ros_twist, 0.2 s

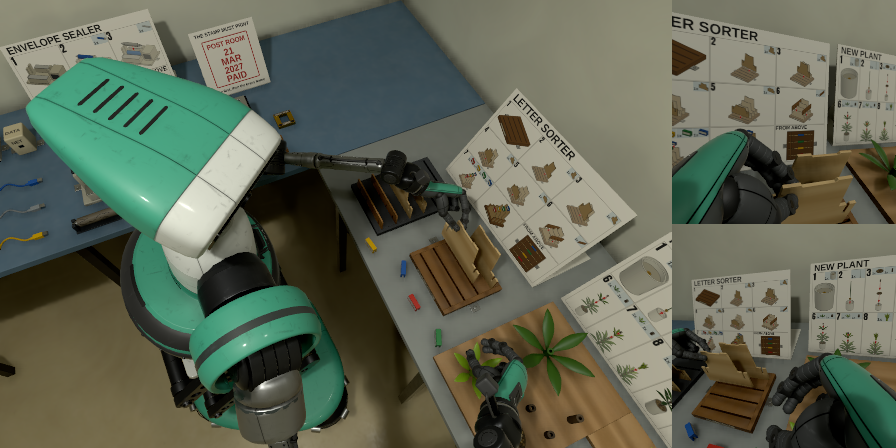R 406 -363 218, 5 71 -70, 100 -7 -1, 19, tips 15 30 124, 23 64 125, 6 64 125, -10 40 66, -21 40 60. L 577 -88 137, 1 -75 -66, -100 4 -6, 0, tips 15 -39 124, 23 -52 125, 6 -52 125, -10 -42 56, -22 -42 51. Base. Camera 86 -406 1058, 21 44 -87, 89 -46 -2

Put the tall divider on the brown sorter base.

right_twist: {linear: {x: 0.000, y: 0.000, z: 0.000}, angular: {x: 0.00, y: 0.00, z: 0.00}}
right_gripper: {position: 0.018}
right_thumb: {thumb_x: 0.000, thumb_y: 0.000, thumb_z: 0.000}
right_index: {index_x: 0.000, index_y: 0.000, index_z: 0.000}
right_middle: {middle_x: 0.000, middle_y: 0.000, middle_z: 0.000}
right_ring: {ring_x: 0.000, ring_y: 0.000, ring_z: 0.000}
right_little: {little_x: 0.000, little_y: 0.000, little_z: 0.000}
left_twist: {linear: {x: -0.009, y: -0.103, z: -0.012}, angular: {x: -0.08, y: 0.02, z: 0.04}}
left_gripper: {position: 0.000}
left_thumb: {thumb_x: 0.000, thumb_y: 0.000, thumb_z: 0.000}
left_index: {index_x: 0.000, index_y: 0.000, index_z: 0.000}
left_middle: {middle_x: 0.000, middle_y: 0.000, middle_z: 0.000}
left_ring: {ring_x: 0.000, ring_y: 0.000, ring_z: 0.000}
left_little: {little_x: 0.000, little_y: 0.000, little_z: 0.000}
cmd_vel: {linear: {x: 0.000, y: 0.000}, angular: {z: 0.00}}
